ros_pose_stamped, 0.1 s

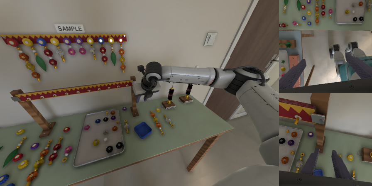R 558 -244 157, 49 -5 -87, -10 -99 0, 41. L 260 267 378, 0 0 -100, 0 -100 0, 128. Head -26 33. Camera 150 -38 510, 75 -36 -55, -43 -90 0
right_pose: {position: {x: 0.5581, y: -0.2445, z: 0.1574}, orientation: {x: 0.965, y: -0.049, z: 0.257, w: 0.015}}
right_gripper: {position: 0.0411}
left_pose: {position: {x: 0.2601, y: 0.2671, z: 0.3775}, orientation: {x: -1.000, y: 0.000, z: 0.000, w: 0.000}}
left_gripper: {position: 0.1280}
head: {pan: -0.446, tilt: 0.583}

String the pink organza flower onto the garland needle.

right_pose: {position: {x: 0.5688, y: -0.1924, z: 0.1484}, orientation: {x: 0.966, y: -0.020, z: 0.259, w: 0.004}}
left_pose: {position: {x: 0.2602, y: 0.2671, z: 0.3778}, orientation: {x: -1.000, y: -0.001, z: 0.000, w: 0.000}}
head: {pan: -0.443, tilt: 0.583}
